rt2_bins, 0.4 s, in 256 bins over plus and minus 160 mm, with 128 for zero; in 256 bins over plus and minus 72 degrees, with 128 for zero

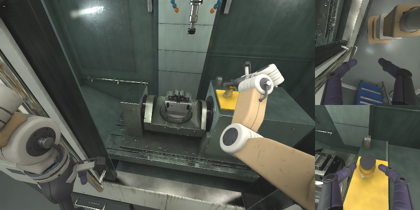R 585 -552 1242, 74 -20 -65, -26 -96 0, 54, tips 0 -35 146, 0 35 147. L 264 130 1232, 0 0 -100, -100 -2 0, 52, tips 0 35 146, 0 -34 147. Base. Head -15 40. Camera 98 -23 1627, 74 -20 -64, -26 -97 0

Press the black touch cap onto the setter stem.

0 128 129 145 128 127 101 146 128 128 128 128 128 128 128 128 128 128 128 128 149 128 128 128 128 128 128 128 128 128 128 128
